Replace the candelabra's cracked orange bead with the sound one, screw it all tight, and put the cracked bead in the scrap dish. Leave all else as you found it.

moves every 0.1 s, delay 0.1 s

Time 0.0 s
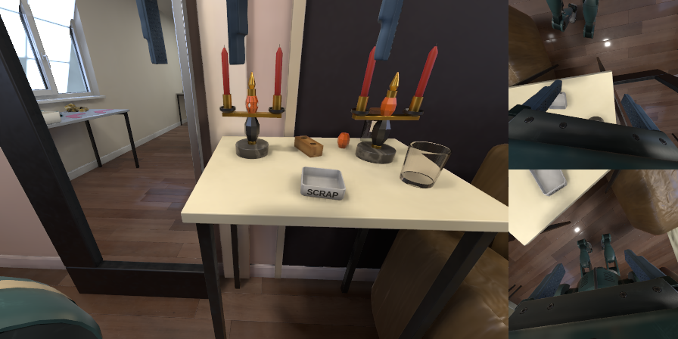C528 R543500296500600499591500458110e573474234 L482501323500600500409500542110e424481291 E525528

hold
R500498500 L500498500
R500494500e500494500 L500494500e500494500
R500489500e500488500 L500489500e500488500
R500483500e500482500 L500483500e499482500
R500478500e500480501 L500478500e501479500
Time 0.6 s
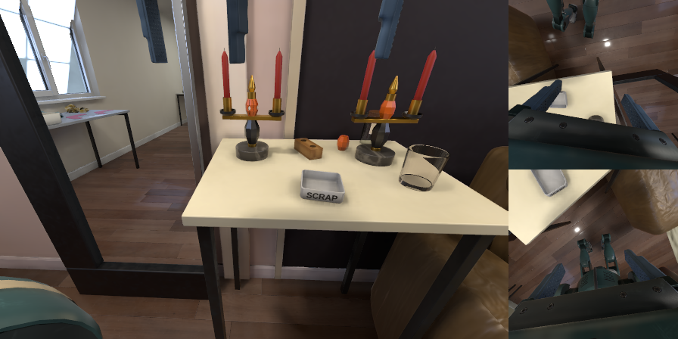C528 R543500296500600499591499458110e573475234 L482500323500600500409500542110e425482291 E525528

R500473500e498478502 L500473500e503477499
R500474500e498479501 L500474500e502477499
R500477500e499479500 L500477500e501478500
R500479500e500479500 L500479500e500479500
R500481500e501479500 L500480500e499480501
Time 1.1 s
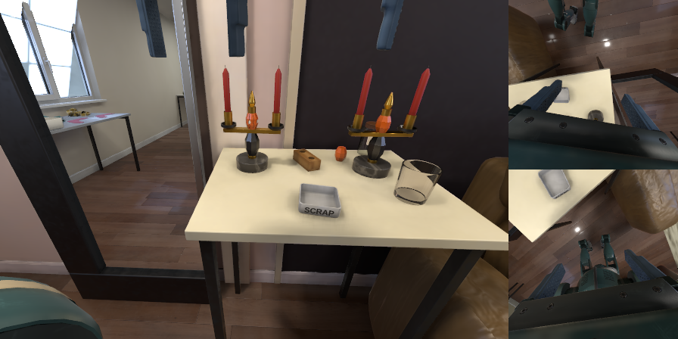C528 R543498296500600499591500458110e572475234 L482499323500600500409500542110e425481290 E525528

R500480500e500479500 L500480500e499479500
R500480500e501479500 L500481500e499479500
R500479500e500479500 L500480500e500479500
R500479500e500479500 L500478500e500479500
R500480500e500479500 L500479500e500479500
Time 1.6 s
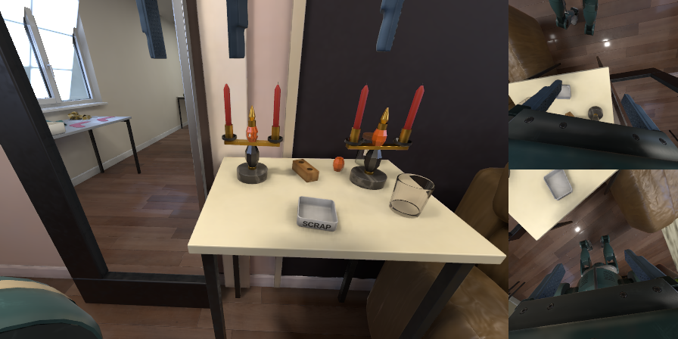C528 R543498296500600499591500458110e573476234 L482499323500600500409500542110e425482290 E525528

R500480500e500479500 L500480500e500479500
R500480500e500479500 L500480500e499480500
R500478500e500479500 L500479500e500479500
R500479500e500479500 L500479500e500479500
R500480500e500479500 L500479500e500479500
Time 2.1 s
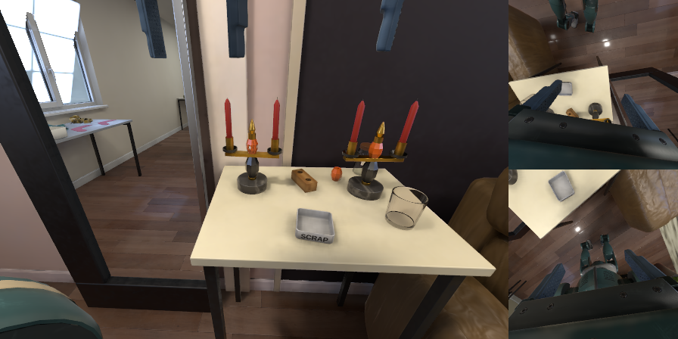C528 R543498296500600500591500458110e573476234 L482499323500600500409500542110e425482290 E525528

R500480500e500479500 L500479500e500479500
R500481500e501479499 L500481500e499479501
R500485500e503479498 L500486500e496481501
R500492500e502486498 L500493500e497488501
Re501495499
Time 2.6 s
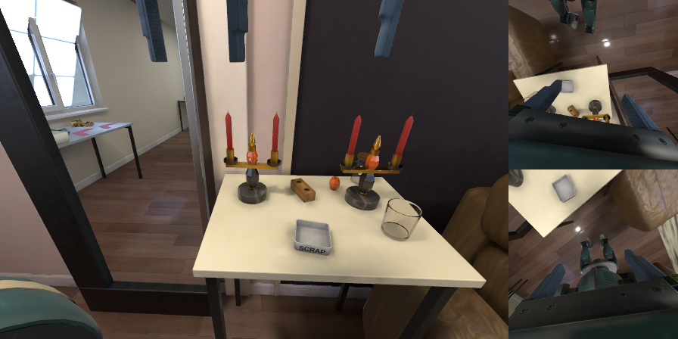C528 R543500296500600499591500458110e573475234 L482501323500600500409500542110e425482291 E525528

hold
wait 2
L500499500
B505499500
B515499500
B527497500
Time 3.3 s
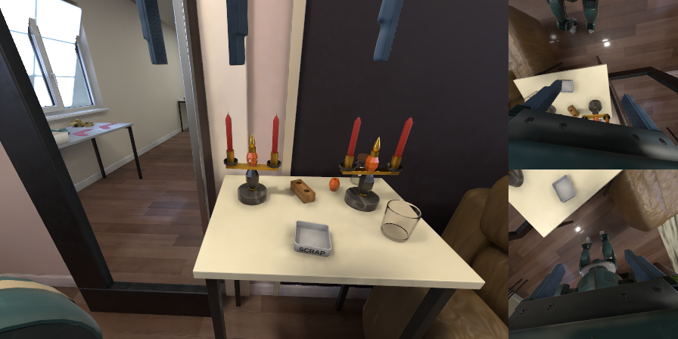C527 R543500296500600500591500458110e574474234 L482501323500600500409500542110e425481291 E525528

B538496500
B548495500
B556495501
B562494501
B566493501
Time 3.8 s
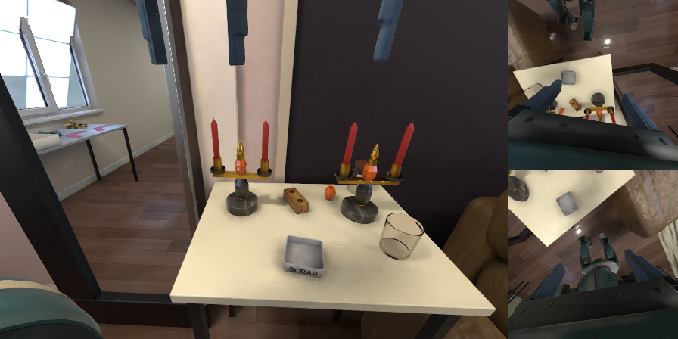C527 R543500296500600500591500458110e573474234 L482501323500600500409500542110e424481291 E525528

B568493500
B567493500
B566493500
B562494501
B555495501
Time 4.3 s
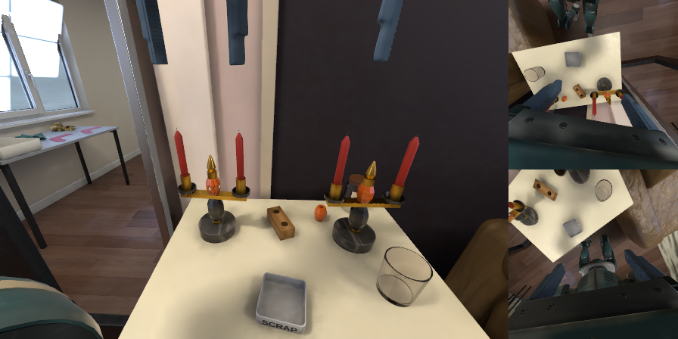C528 R543500296500600499591500458110e573474234 L482501323500600500409500542110e424481291 E525528

B546495500
B537496500
B527497500
B515499500
hold
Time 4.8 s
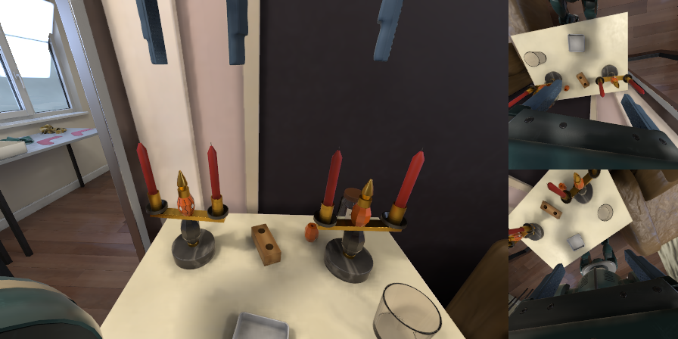C528 R543500296500600499591500458110e573474234 L482501323500600500409500542110e424481290 E525528

hold
hold
hold
hold
hold
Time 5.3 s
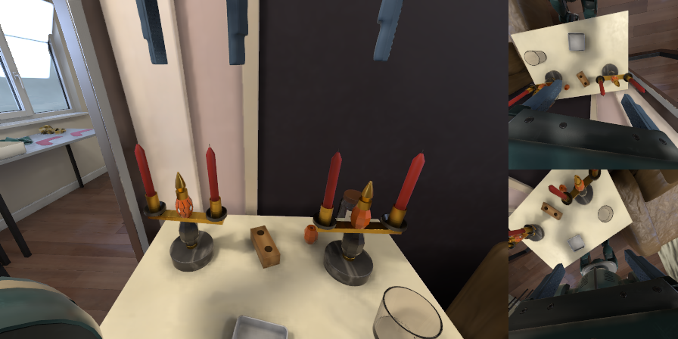C527 R543500296500600500591500458110e573474234 L482501323500600500409500542110e424481291 E525528

hold
hold
hold
hold
E500507
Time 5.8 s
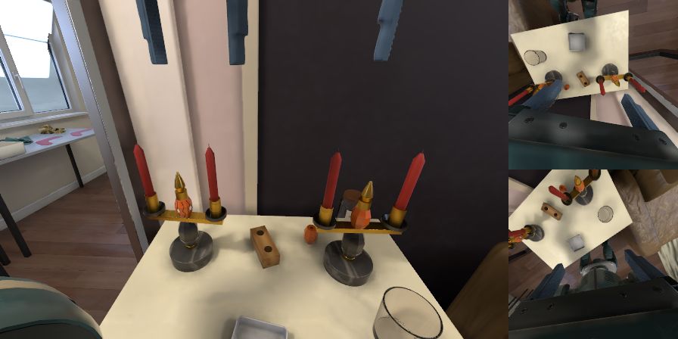C528 R543500296500600500591500458110e573474234 L482501323500600500409500542110e424481291 E525528

E501527
E502552
E503567
E502561
hold
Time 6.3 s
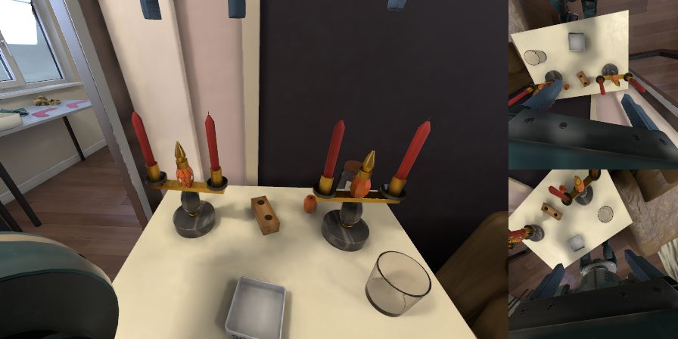C537 R543497297500600500590500457110e573471235 L482497325500600500410500543110e425477292 E526537

hold
hold
hold
hold
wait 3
L499500500500497500500
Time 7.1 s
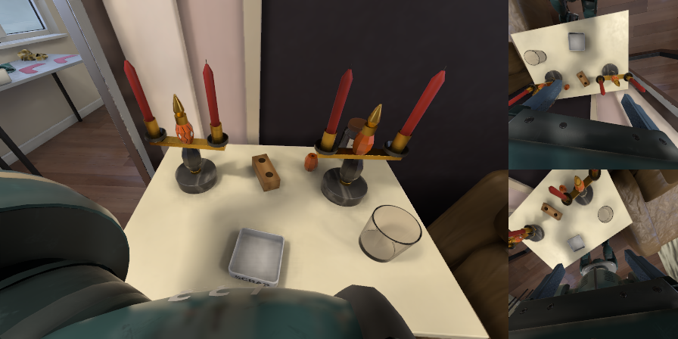C545 R544494298500600500590500457110e573468236 L483494326500600500410500543110e425474294 E526545

L497501500501493499500
L494502500502487498500
L492504500502481497500
L490505500502476496500e485500487
L488506500502472494500e482501483
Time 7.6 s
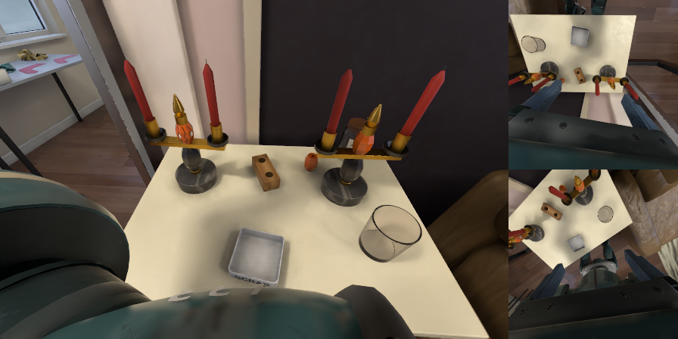C545 R544494298500600499590500457110e573468236 L480495326503600502403503522110e422475292 E526545

L486507500502468493500e479503482
L485510500500464492500e478505482
L485512500499463490500e477506481
L486513499498462489500
L486514498496461488500
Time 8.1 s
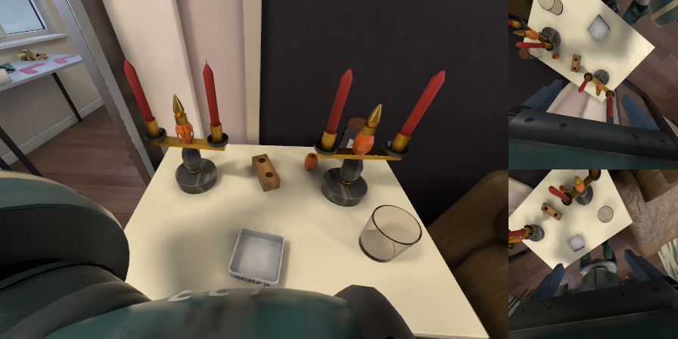C545 R544494298500600499590500457110e573468236 L473501326514599509409517462110e411476283 E526545

L488515497494461488500
L490516497493463487500
L492516497492465487500
L494515496492468488500
L496514496491472489500
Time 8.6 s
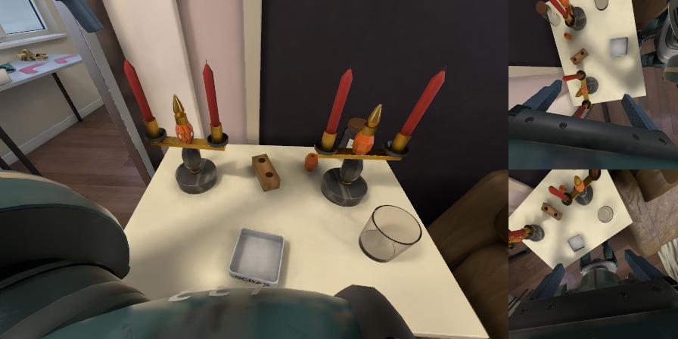C545 R544494298500600499590500457110e573468236 L468509325530595512457524413110e399483274 E526545

L498513496491476490500
L499511496492480491500
L499508497494485493500
L500506498496490495500
L500503499497494497500
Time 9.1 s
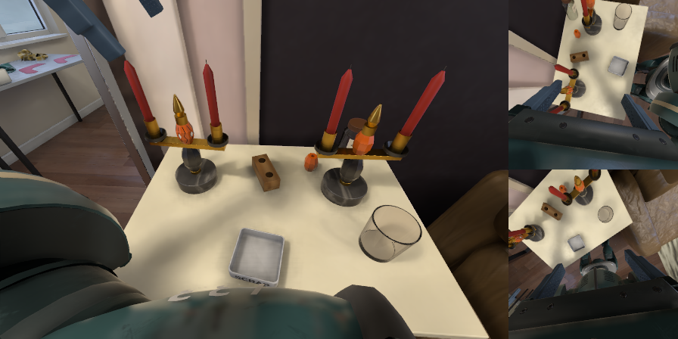C545 R544494298500600499590500457110e573468236 L467514323540591512496515401110e392489269 E526545

L500501499
hold
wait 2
L499500500
L497501500
L494502501499499499500
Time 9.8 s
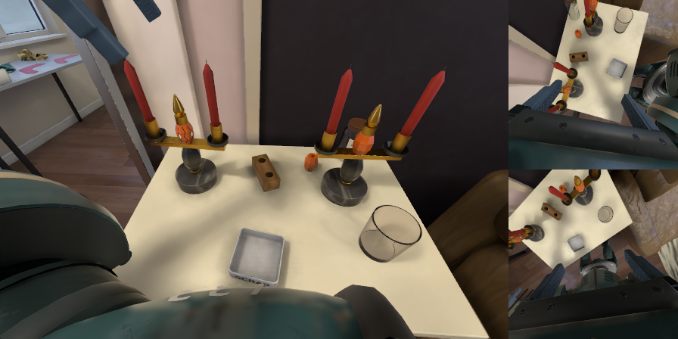C545 R544494298500600500590500457110e573468236 L467515322542590512499513401110e391490268 E526545

L491502501499497498500
L488503501498496497500
L487505500498496496500
L485507500497496495500
L484509500497496495500
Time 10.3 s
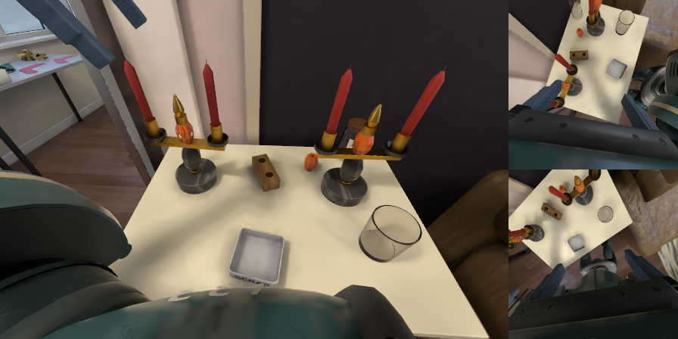C545 R544494298500600500590500457110e573468236 L461517323546588512505510401110e388495267 E526545

L484511499496497495500
L486512499496497495500e487526502
L488514499495497495500e487530505
L490516499494498495500e488531507
L492518498494500495500e490531509
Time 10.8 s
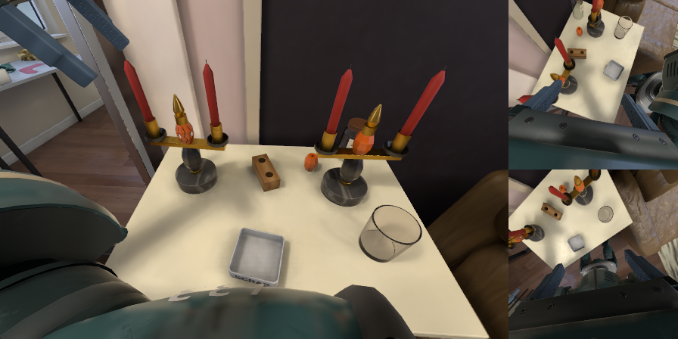C545 R544494298500600500590500457110e573468236 L454523322554584508512502401110e380508267 E526545

L497519498494501495500e492531511
L501520497494503496500e495531516
L505520496494504497500e497531519
L509519496494505499500e499528522
L512518496495506500500e503525526
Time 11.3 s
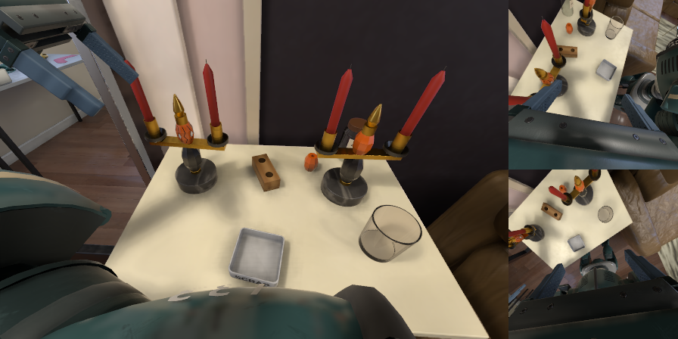C545 R544494298500600499590500457110e573468236 L454533321560580496507490401110e377525274 E526545

L515517495496508501500e506521529
L516515494496508503500e507517529
L517514494498508505500e509511531
L517513493499509507500e511506530
L517511493500509508500
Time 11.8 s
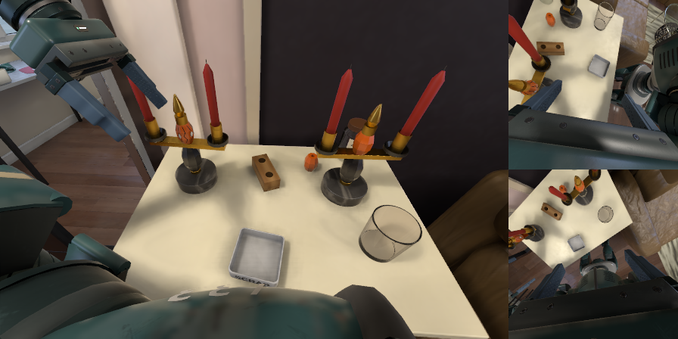C545 R544494298500600500590500457110e573468236 L462541318554582483494484401110e380535288 E526545

L516510493501508509500
Re500500501 L514508494503508510500e515493525
L511507495504507511500e515488522
L509506495505506513500e515483520
L507506496506505513500e515481517
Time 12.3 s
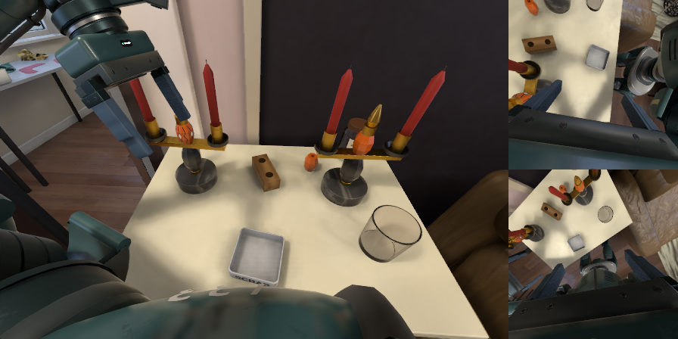C545 R544494298500600499590499457110e574468236 L469546315535591480483486403110e387533302 E526545

L504504498506504512500e514482514
L502503499506503512500e512481511
L500502499506502511500
L499501500506501510500e510481505
L498501501506500510500
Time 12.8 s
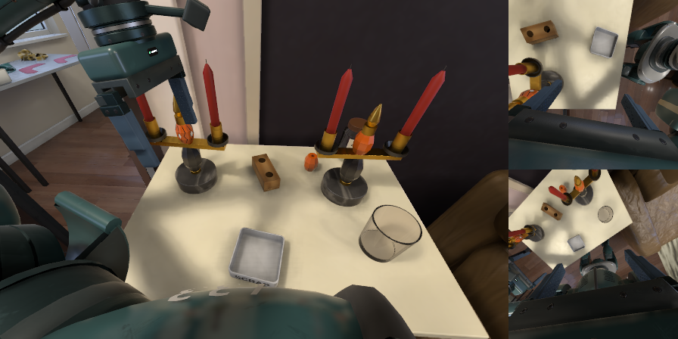C545 R544494298500600499590500457110e573468236 L471548314514598489480492402110e394524309 E526545

L497500501506500509500e507482501
L497500501505500507500
L497499501504499506500e504487499
L498500501503499505500
L498499501502500503500
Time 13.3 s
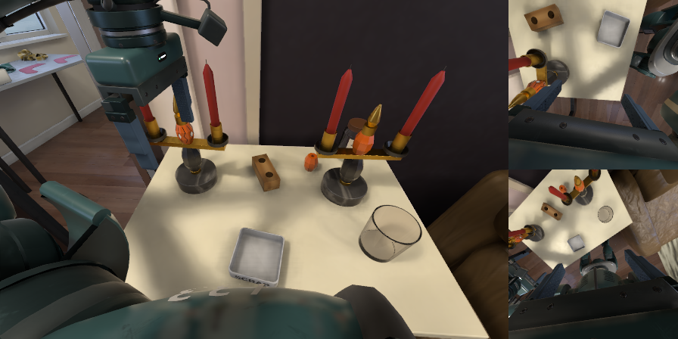C545 R544494298500600499590500457110e573468236 L469548315500600499481498402110e397516310 E526545

hold
hold
L500500501500499500460
L498498508500498500460
L496495517500496500460
L492490530500493500460e500499499
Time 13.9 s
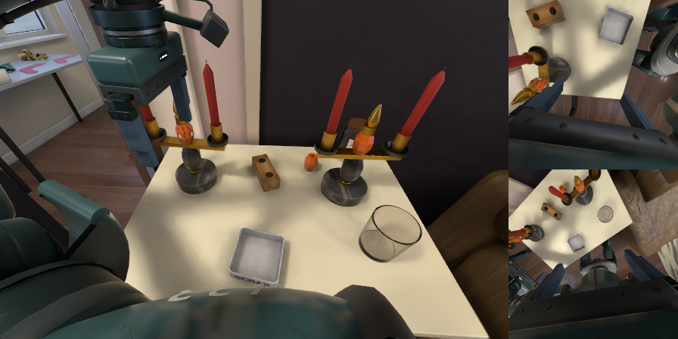C545 R544494298500600500590500457110e574468236 L469547316498600500483499402100e398515310 E526545

L490485542501490500460e501497500
L488483550501487499466e504496502
L487483552500487499500
L486483552500487500500
L487486550501487500500
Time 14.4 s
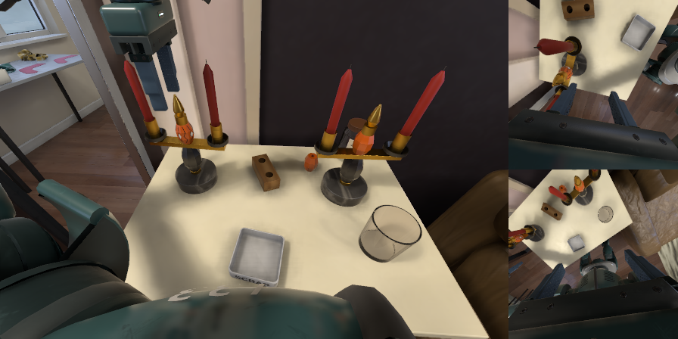C545 R544494298500600500590500457110e573468236 L463540337499600499501499400055e399513310 E526545

L490498540501487500500
L494511528501488500500
L497518515501491500500
L499519506501494500500
L500512501
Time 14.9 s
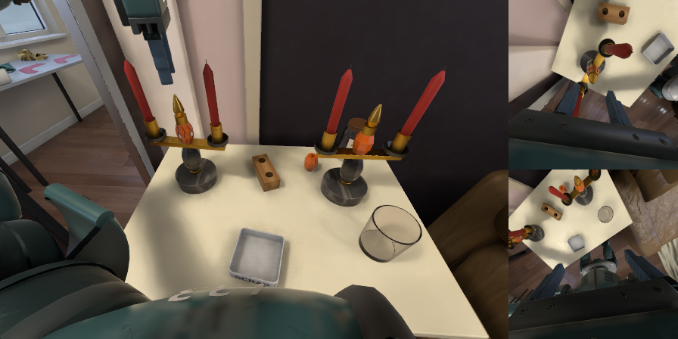C545 R544494298500600500590500457110e573468236 L459541355499600500522500402048e402513313 E526545

hold
hold
hold
L500506499500500500496
L500514499500500500491
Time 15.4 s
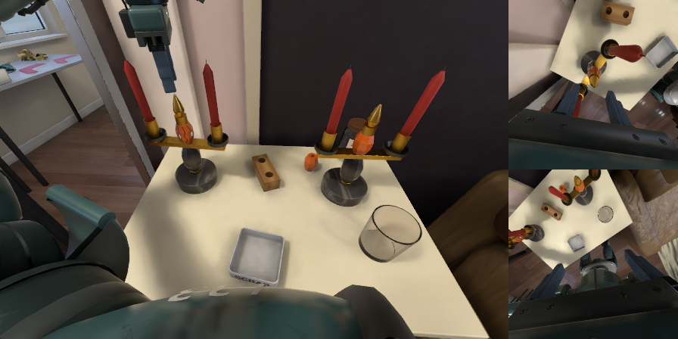C545 R544494298500600500590500457110e573468236 L459544355499600500524500403047e402515313 E526545

L500524499
L500531499e493509497
L501535499500500499500
L500533500
L500526500
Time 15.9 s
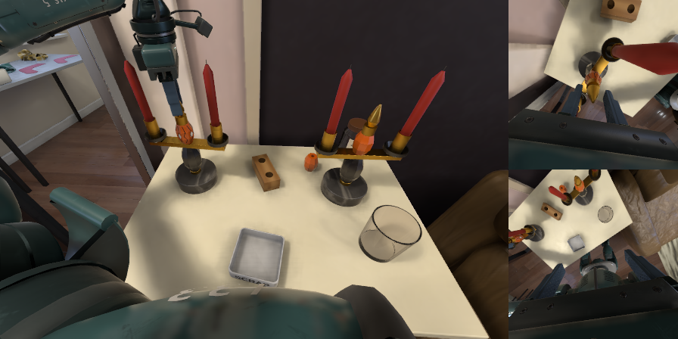C545 R544494298500600499590500457110e573468236 L459558355500600500524500403039e399519313 E526545

L500519500
L500510500
L500503500
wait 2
L500499500500500500474
hold
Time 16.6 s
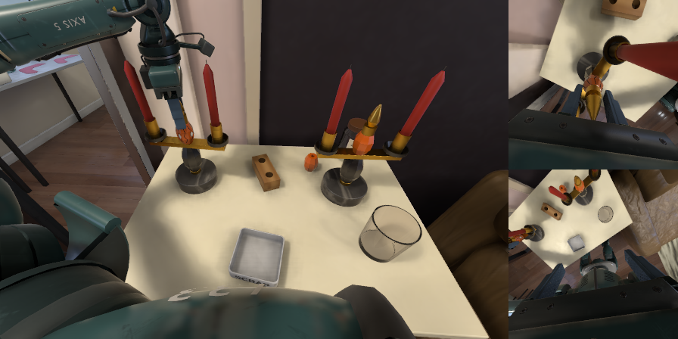C545 R544494298500600500590500457110e574468236 L459565355500600500524500403039e397522312 E526545

L500500500
L501503500500499500500
L501507500
L500511500500498500500
L500512500499492500500
